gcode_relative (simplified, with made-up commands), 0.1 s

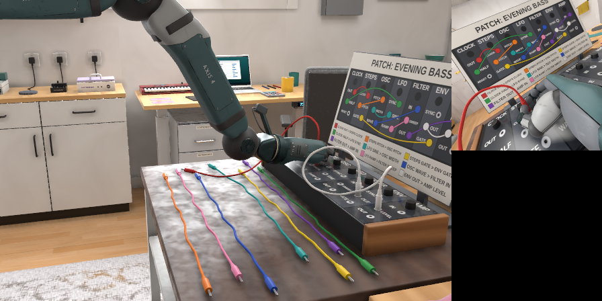R 809 -162 882, 85 38 -37, 41 -91 0, 0, tips 20 37 106, 19 55 108, 7 45 63. Camera -10 -821 1188, 61 75 -28, 78 -63 -1

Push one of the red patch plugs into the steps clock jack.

G91 G1 X0.0 Y0.0 Z0.0 A0.0 B0.0 C0.0 S0.4
